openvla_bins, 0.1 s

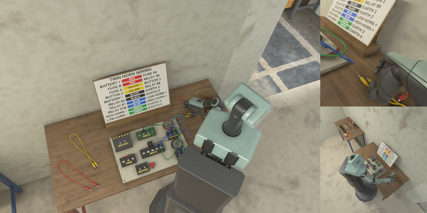R 204 40 1863, -31 58 75, -65 -71 27, 12, tips 22 35 129, 24 78 130, 8 53 89, -13 48 80. Base. Camera 1574, 3 -56 -83

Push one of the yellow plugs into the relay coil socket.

128 126 125 128 128 128 25 128 128 128 128 128 128 128 128 128 128 128 128 128 128 128
